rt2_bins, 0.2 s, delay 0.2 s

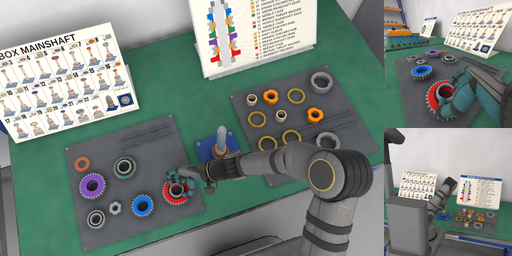R 409 181 20, -35 59 -73, 86 50 0, 24, tips 13 15 91, 13 65 92, 5 37 57. Base. Camera 151 165 983, 41 -9 -91, -31 -95 -5

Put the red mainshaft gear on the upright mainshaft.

0 129 127 140 128 128 128 226 128 128 128 128 128 128 128 128 127 128 128 128
